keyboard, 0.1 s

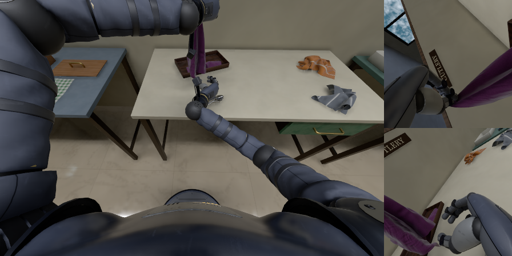R 63 398 529, -25 21 95, 97 0 25, 26, tips 15 26 124, 23 67 126, 6 67 125, -10 40 66, -21 39 60. L 35 162 639, -25 10 96, -97 0 -25, 0, tips 13 -44 124, 24 -46 124, 7 -52 127, -10 -43 56, -22 -42 51. Base. Head 0 57. Camera 1402, 0 84 54, 100 0 0

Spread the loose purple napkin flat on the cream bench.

-
